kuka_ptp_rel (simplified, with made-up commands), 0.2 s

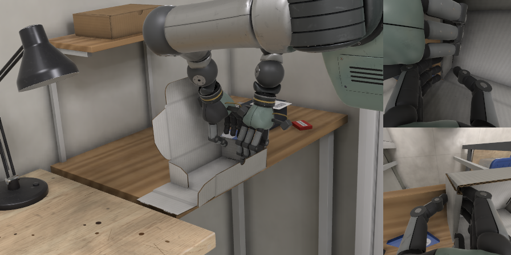R joints 84 45 -113 102 -52 -9 53, 518 -192 26, 12 18 -98, -2 98 18, 3, tips 0 -6 143, 23 16 146, 0 15 145, -23 15 145. L joints 83 1 -104 66 -47 7 65, 581 -164 82, 5 -46 -89, 5 89 -45, 23, tips 0 21 145, 23 -19 147, 0 -20 146, -23 -19 146. Torso joints 878. Base. Camera -353 1012 616, 64 -70 -32, -75 -66 -6

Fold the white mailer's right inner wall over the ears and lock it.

R: GRIP(0.0)
L: PTP_REL {A1 0.09, A2 0.10, A3 0.02, A4 0.01, A5 -0.06, A6 0.11, A7 -0.06}
L: GRIP(23.5)
